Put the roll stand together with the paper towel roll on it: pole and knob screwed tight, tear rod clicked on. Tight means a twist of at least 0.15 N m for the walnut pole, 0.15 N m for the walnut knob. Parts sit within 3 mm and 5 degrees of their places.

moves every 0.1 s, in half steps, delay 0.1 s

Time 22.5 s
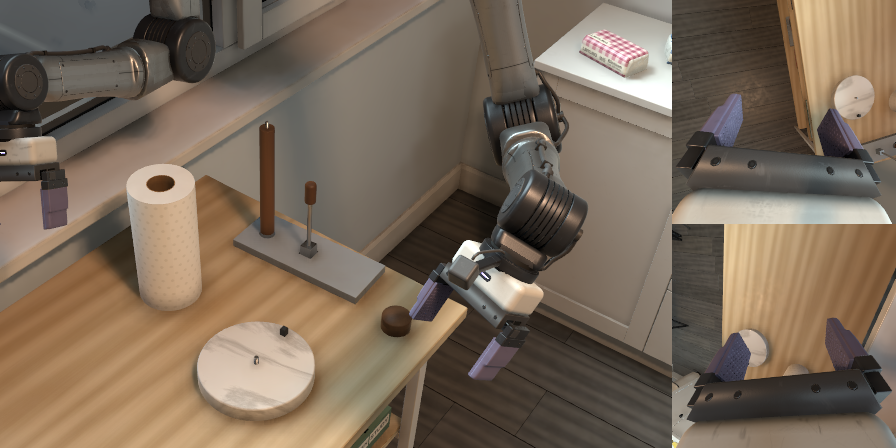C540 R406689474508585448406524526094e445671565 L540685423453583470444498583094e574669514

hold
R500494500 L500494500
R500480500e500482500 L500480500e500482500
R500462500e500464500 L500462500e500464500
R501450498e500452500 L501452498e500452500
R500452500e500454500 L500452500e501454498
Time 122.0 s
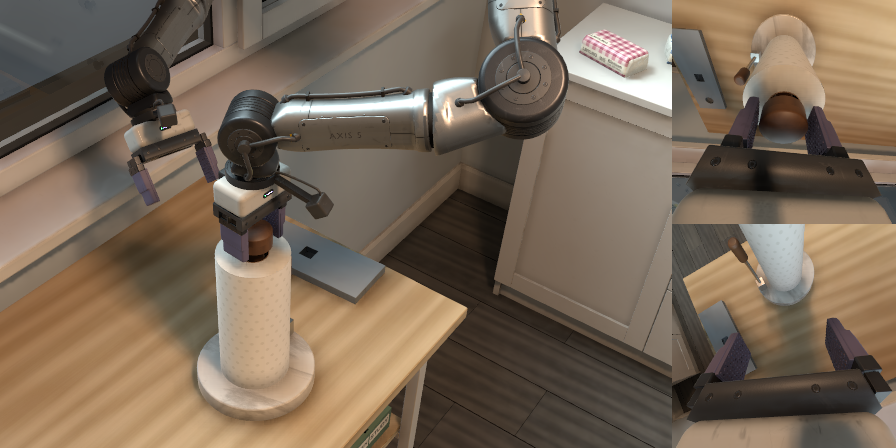C540 R453707519540574446420500440094e451661623 L481698480500600500453500412057e561634477

L500500500500380500500
L500500500500380500500
L500500500500382500500
L499502502500382500500
L500500500500382500500
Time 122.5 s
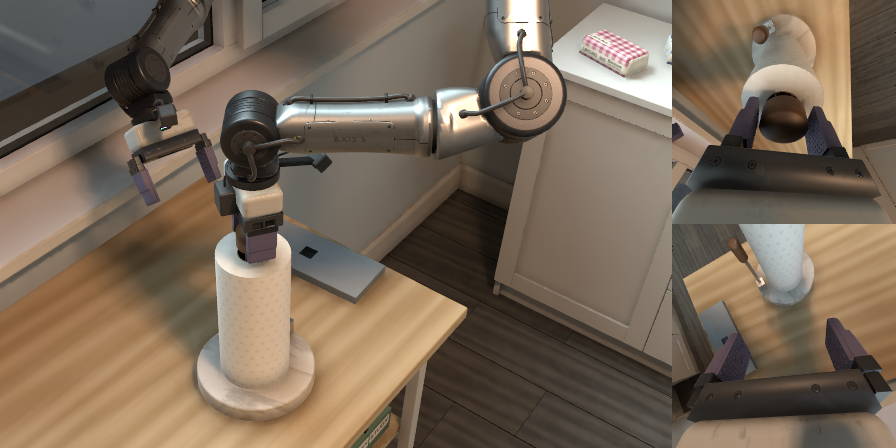C540 R452707519540574446420500440094e451661623 L481698480500600500544500410057e562641485

L500500500500382500500
L500500500500382500500
L502502501498382499500e492530550
L502502501498382499500
L500500500500382500500
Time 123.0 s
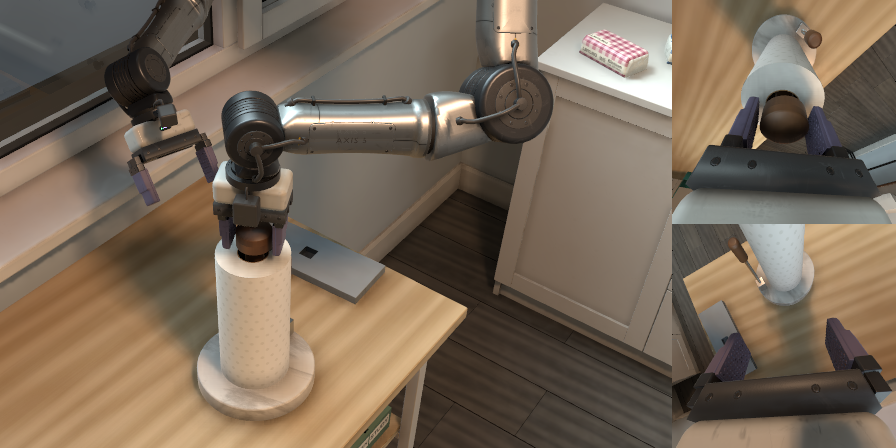C540 R453707519540574446420500440094e451661623 L481698480500600500600500504057e560651500

L499500502500382500500
L499500502500382500500
L500500500498382499500e471526564
L500500500498382499500
L498500499498382499500
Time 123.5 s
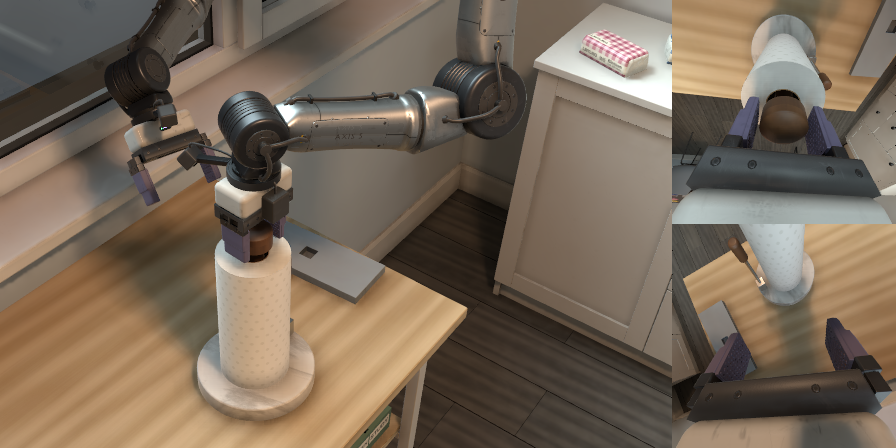C540 R453707519540574446420500440094e451661623 L482698480500600500555500583057e555657514

L499500502500390500500e460514565
L499500502500428500500
L501500498
hold
L500500500500500500486
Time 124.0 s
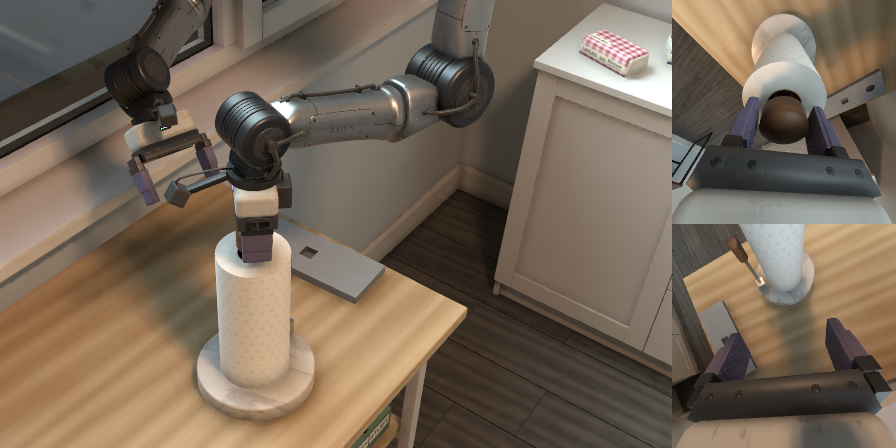C540 R453707519540574446420500440094e451661623 L481698480500600500485500599057e548660527

L500500500500500500500
hold
hold
hold
hold
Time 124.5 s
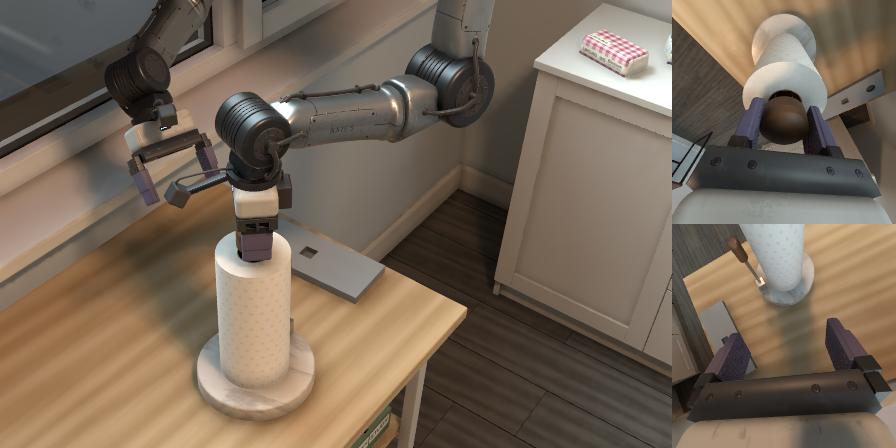C540 R453707519540574446420500440094e451661623 L481698480500600500485500599049e548660526

L500500500500508500493
L500500500500546500504
L498500499500590500500e535488444
L499500497500614500500
L498500499500618500500
L498500499500618500500
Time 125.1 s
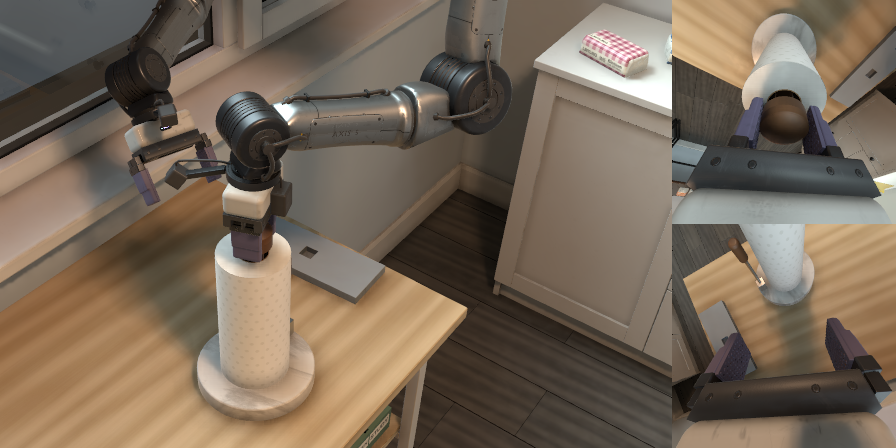C540 R453707519540574446420500440094e451661623 L481698480500600500536500593049e553658517

L500498500500620500500e531472428
L500498500500618500500
L498498499500618500500
L498498499500618500500
L500498500500618500500
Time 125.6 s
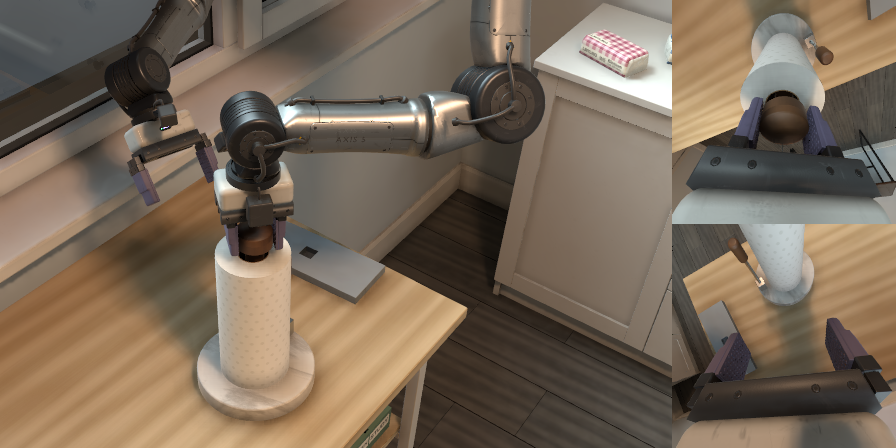C540 R453707519540574446420500440094e451661623 L481698480500600500600500505049e561650498

L500498500500618500500
L500498500500618500500e506460443
L500498500500620500500
L500498500500620500500
L500498500500618500500
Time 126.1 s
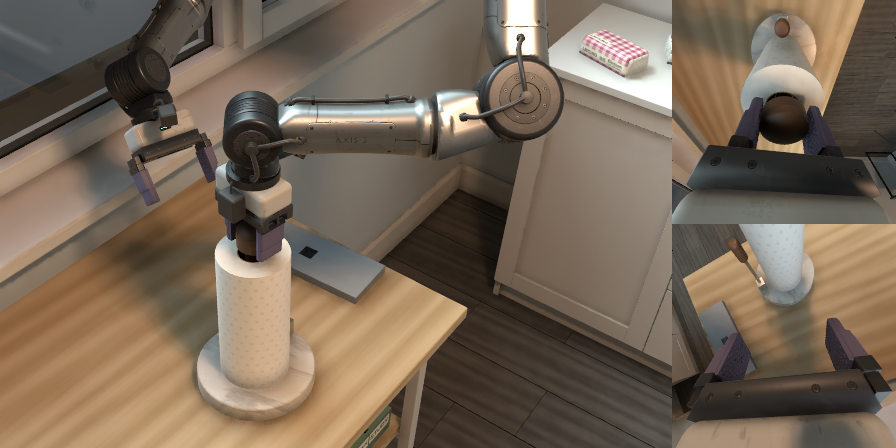C540 R453707519540574446420500440094e451661623 L481698480500600500554500416049e562641485

L500498500500618500500
L500498500500618500500
L500498500500618500500
L501498498498618499500
L501498498498618499500
